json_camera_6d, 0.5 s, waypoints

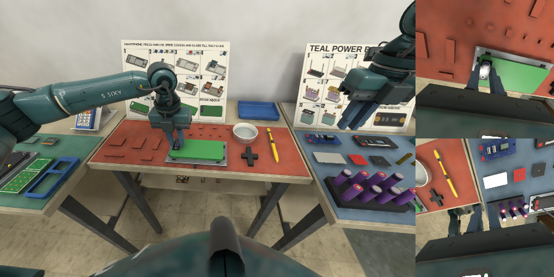R 339 -35 372, 0 74 67, 100 6 -6, 15. L -101 12 505, 3 74 67, 100 3 -8, 21. Base. Camera 389, 0 -73 -68
{"right": {"position": [0.339, -0.035, 0.372], "rotation": [0.081, -0.672, 0.736, 0.997, 0.058, -0.057], "gripper": 0.015}, "left": {"position": [-0.101, 0.012, 0.505], "rotation": [0.080, -0.674, 0.734, 0.996, 0.029, -0.082], "gripper": 0.021}, "base": [0.000, 0.000, 0.000]}

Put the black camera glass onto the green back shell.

{"right": {"position": [0.339, -0.035, 0.371], "rotation": [0.080, -0.673, 0.735, 0.997, 0.057, -0.056], "gripper": 0.015}, "left": {"position": [-0.101, 0.011, 0.505], "rotation": [0.080, -0.675, 0.734, 0.996, 0.028, -0.083], "gripper": 0.036}, "base": [0.000, 0.000, 0.000]}
